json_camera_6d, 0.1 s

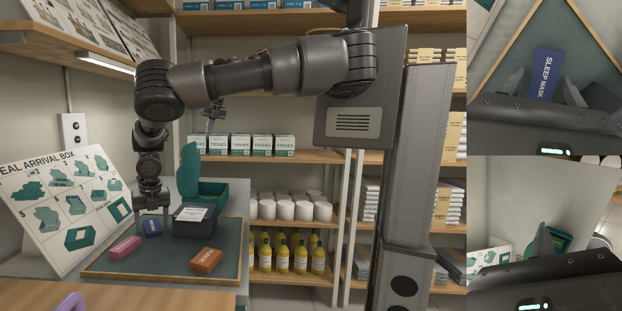R -116 -115 1151, -27 89 37, 91 10 41, 0. L -262 224 791, -6 95 31, 91 -7 41, 72. Base. Camera 396, 1 -98 -18
{"right": {"position": [-0.116, -0.115, 1.151], "rotation": [-0.327, -0.441, 0.836, 0.907, 0.103, 0.409], "gripper": 0.000}, "left": {"position": [-0.262, 0.224, 0.791], "rotation": [-0.413, -0.306, 0.858, 0.909, -0.074, 0.411], "gripper": 0.072}, "base": [0.000, 0.000, 0.000]}

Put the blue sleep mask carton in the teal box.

{"right": {"position": [-0.115, -0.115, 1.151], "rotation": [-0.327, -0.441, 0.836, 0.906, 0.104, 0.409], "gripper": 0.000}, "left": {"position": [-0.261, 0.226, 0.791], "rotation": [-0.413, -0.308, 0.857, 0.909, -0.072, 0.411], "gripper": 0.072}, "base": [0.000, 0.000, 0.000]}
